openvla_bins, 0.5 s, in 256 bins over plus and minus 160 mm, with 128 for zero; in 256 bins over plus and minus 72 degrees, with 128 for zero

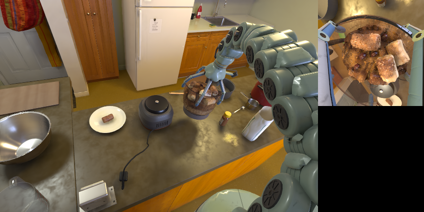R 235 -81 840, -14 49 86, -88 34 -34, 182, tips 0 -106 182, 98 -32 184, 60 83 184, -65 89 181, -109 -35 180. Camera 755, 10 -71 -70

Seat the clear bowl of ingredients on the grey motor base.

74 91 92 130 122 124 255 127 128 128 129 127 128 128 129 128 127 127 128 128 128 128
